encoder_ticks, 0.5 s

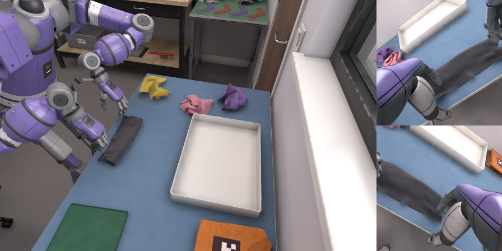R joints 26 48 -14 143 41 -101 47, 322 -200 93, -31 6 -95, 95 2 -31, 54, tips 15 12 125, 21 81 126, 4 82 125, -13 82 122. L joints 102 19 -108 136 40 -95 120, 308 -18 83, -18 -5 -98, -98 1 18, 54, tips 15 -12 125, 21 -82 126, 4 -82 126, -13 -82 122. Torso joints 431. Base. Camera 790 -712 762, -15 71 -69, 97 24 3
2347,2590,1890,3680,2512,902,2582,54,15,12,125,21,81,126,4,82,125,-13,82,122,3212,2268,821,3591,2505,966,3416,54,15,-12,125,21,-82,126,4,-82,126,-13,-82,122,431,0,0,2048

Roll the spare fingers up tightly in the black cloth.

2335,2583,1891,3669,2469,961,2569,58,15,10,125,21,84,126,4,83,125,-13,83,122,3215,2284,817,3572,2466,987,3401,60,15,-10,125,21,-84,126,4,-84,126,-13,-84,122,431,0,0,2048
